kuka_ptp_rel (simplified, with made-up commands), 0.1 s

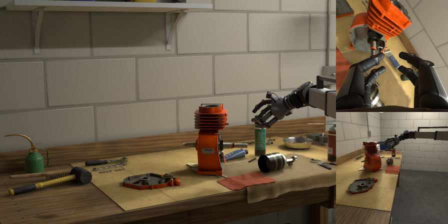R joints 71 137 176 55 -52 -24, 512 -839 234, 81 -37 -45, 2 -76 65, 31, tips 18 -23 147, 18 23 147, -18 23 147, -18 -23 147. Torso joints 878. Camera 245 1074 531, 32 -94 -14, -95 -32 -2

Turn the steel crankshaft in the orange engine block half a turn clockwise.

PTP_REL {A1 0.00, A2 -0.1, A3 -0.1, A4 0.05, A5 0.00, A6 -0.03}
GRIP(31.1)
SET_torso({t1 -9.9})
